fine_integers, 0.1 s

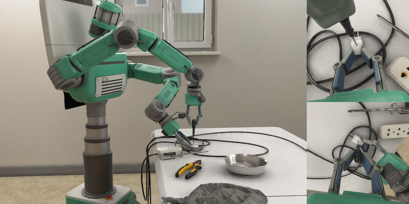R 584 -90 861, 0 0 -100, -87 -49 0, 16. L 559 -97 759, 68 14 -72, 20 -98 0, 17. Base. Camera 1001 -1444 1168, -41 90 -15, 91 41 -1
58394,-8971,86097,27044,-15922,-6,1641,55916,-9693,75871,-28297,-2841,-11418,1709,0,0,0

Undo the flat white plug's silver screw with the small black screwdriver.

58606,-8940,86128,22326,-22122,73,766,55911,-9694,75853,-28303,-2840,-11418,979,-9,-9,1
